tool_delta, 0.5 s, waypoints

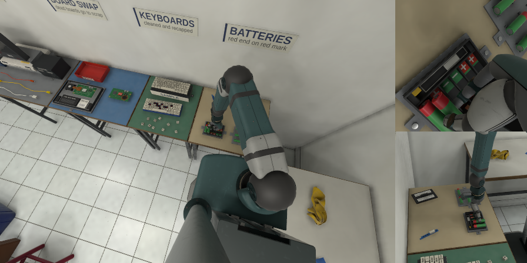R 89 996 425, -57 82 -2, 80 56 -20, 5, tips 15 30 124, 16 56 126, 7 44 63. Camera 1040, 0 93 37, 100 0 0

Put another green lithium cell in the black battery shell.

R502509506499498503495t501515496i502486495m500500500
